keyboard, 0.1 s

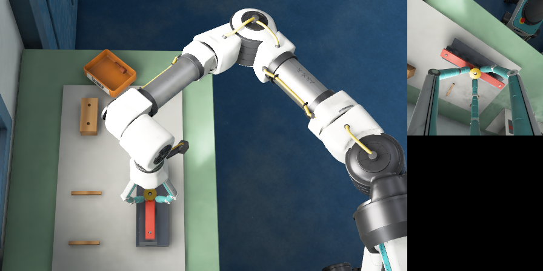R -23 1449 495, 0 100 0, 6 0 -100, 29, tips 0 -21 199, 18 11 199, -18 10 199. Base. Camera 1544, 6 91 40, 100 -7 0

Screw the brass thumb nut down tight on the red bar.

> q12 z4 index 1 1 0 middle -1 1 0
